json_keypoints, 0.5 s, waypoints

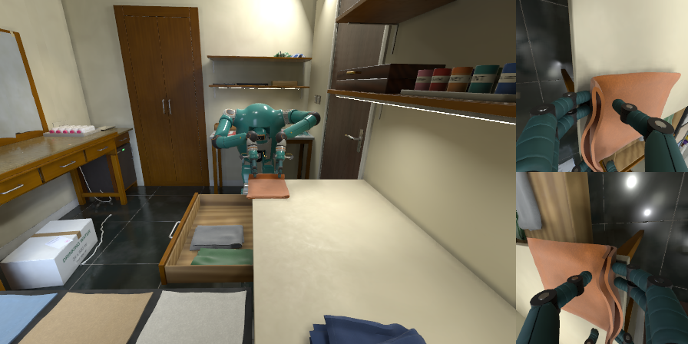R 661 -40 835, 46 8 -88, -89 -1 -46, 29, tips 0 -23 146, 12 22 146, -12 24 146. L 660 105 832, 46 -7 -88, 89 0 46, 30, tips 0 23 145, 12 -24 146, -12 -24 146. Base. Camera 1946 -60 1347, -93 3 -36, 3 100 1
{"right": {"points": [605.4, -49.6, 940.8, 682.6, -39.6, 846.2, 638.9, -40.1, 823.4], "thumb": [0.0, -23.0, 145.5], "index": [11.5, 22.3, 146.4], "middle": [-11.5, 24.5, 146.0]}, "left": {"points": [604.7, 112.8, 937.7, 682.5, 104.6, 843.4, 638.1, 104.6, 820.0], "thumb": [0.0, 23.4, 145.5], "index": [11.5, -23.7, 146.0], "middle": [-11.5, -24.2, 146.2]}, "base": [0.0, 0.0, 0.000]}

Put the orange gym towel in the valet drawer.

{"right": {"points": [599.4, -51.5, 936.9, 669.5, -41.5, 838.6, 639.8, -41.9, 823.1], "thumb": [0.0, -13.6, 145.5], "index": [11.5, 15.1, 146.4], "middle": [-11.5, 16.5, 146.8]}, "left": {"points": [598.6, 112.9, 933.7, 669.7, 104.8, 835.8, 638.9, 104.8, 819.6], "thumb": [0.0, 13.9, 145.4], "index": [11.5, -17.6, 146.0], "middle": [-11.5, -16.8, 146.1]}, "base": [-0.1, 0.2, 0.000]}
